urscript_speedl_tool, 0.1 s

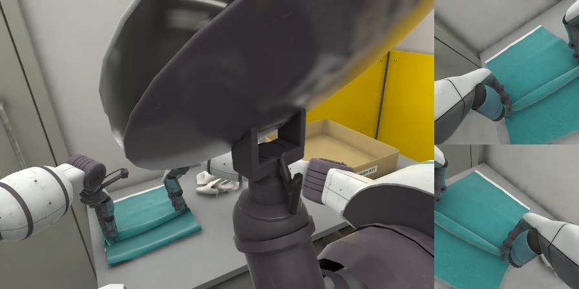R -187 663 897, 16 94 -31, -46 35 82, 0, tips 20 44 154, 31 62 155, 5 62 153. L -392 660 780, 17 94 -29, 46 -34 -82, 0, tips 21 -48 154, 30 -67 154, 6 -63 154. Base. Camera 704, -4 44 90, 100 8 0

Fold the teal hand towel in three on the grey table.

speedl(in_tool([-0.008, 0.009, -0.004, 0.00, 0.00, 0.00]), a=5) # right
rq_move(255) # right
set_thumb([-0.020, -0.130, 0.050]) # right
set_index([0.009, 0.132, 0.059]) # right
set_middle([0.000, 0.090, 0.020]) # right
speedl(in_tool([0.005, -0.006, -0.003, 0.00, 0.00, 0.00]), a=5) # left
rq_move(255) # left
set_thumb([-0.010, 0.128, 0.065]) # left
set_index([0.000, -0.103, 0.047]) # left
set_middle([-0.002, -0.085, 0.033]) # left
set_base([0.000, 0.000, 0.00])
